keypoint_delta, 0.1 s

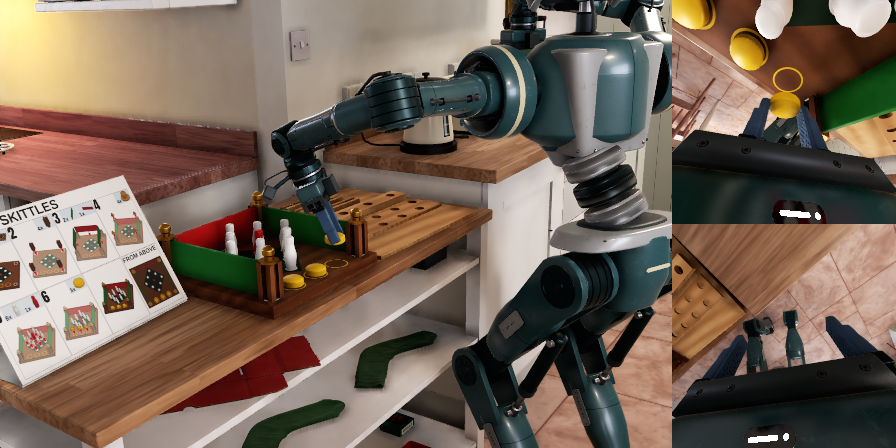R 462 246 1967, 0 100 0, 89 0 46, 110. L -21 476 1459, 38 92 -4, 12 0 99, 39. Base. Camera 1295, -1 30 95, 100 4 0

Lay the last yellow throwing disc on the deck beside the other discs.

R500500500 L501518501499500493500500505
